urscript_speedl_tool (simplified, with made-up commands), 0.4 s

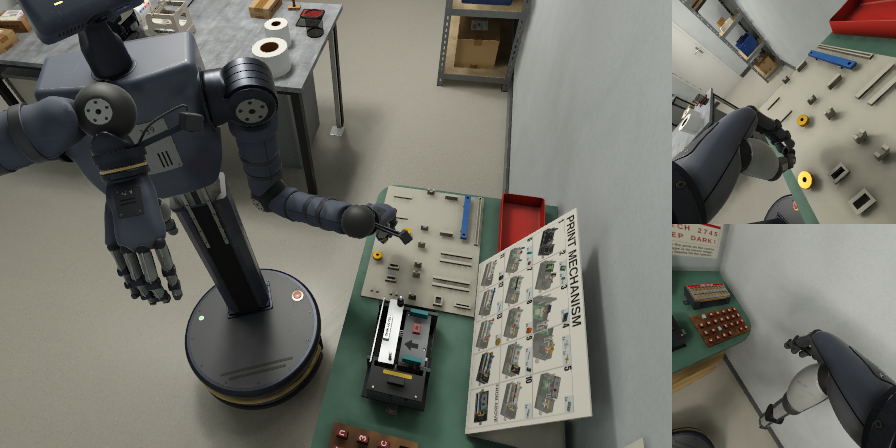R -284 544 374, 0 100 0, 22 0 -98, 96, tips 15 -12 123, 21 106 124, 4 106 125, -13 107 122, -28 104 102. L 55 952 700, 2 100 6, -46 7 -89, 7, tips 16 -36 124, 24 -57 125, 6 -58 125, -10 -40 59, -21 -40 54. Base. Camera 1020, -6 79 62, 100 8 0

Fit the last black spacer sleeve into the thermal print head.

right: speedl(in_tool([0.000, 0.000, 0.000, 0.00, 0.00, 0.00]), a=5)
right: rq_move(0)
right: set_thumb([0.000, 0.000, 0.000])
right: set_index([0.000, 0.000, 0.000])
right: set_middle([0.000, 0.000, 0.000])
right: set_ring([0.000, 0.000, 0.000])
right: set_little([0.000, 0.000, 0.000])
left: speedl(in_tool([0.109, 0.215, -0.103, 0.02, 0.08, 1.01]), a=5)
left: rq_move(255)
left: set_thumb([0.000, 0.000, 0.000])
left: set_index([0.000, 0.000, 0.000])
left: set_middle([0.000, 0.000, 0.000])
left: set_ring([-0.001, -0.001, -0.003])
left: set_little([-0.001, -0.003, -0.004])
set_base([0.000, 0.000, 0.000])
